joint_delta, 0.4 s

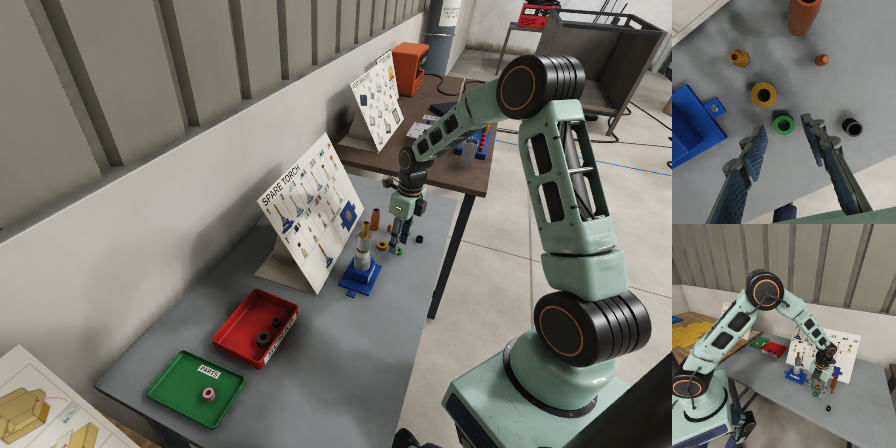R joints 12 37 5 103 -4 40 -27, 524 -70 41, 1 1 -100, 39 -92 0, 48. Torso joints 303. Base. Camera -54 491 721, 68 -40 -62, -49 -87 3

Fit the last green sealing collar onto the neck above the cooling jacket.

R498519498501498480502500 B500500500
